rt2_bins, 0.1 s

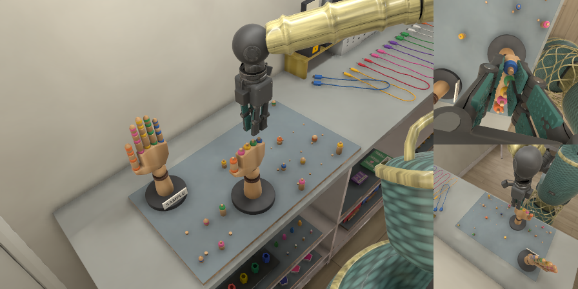R 597 -109 283, 0 0 -100, -99 -12 0, 16. Camera 26 308 892, 64 -33 -69, -54 -83 -11

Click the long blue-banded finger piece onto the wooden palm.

0 124 132 128 128 128 128 255
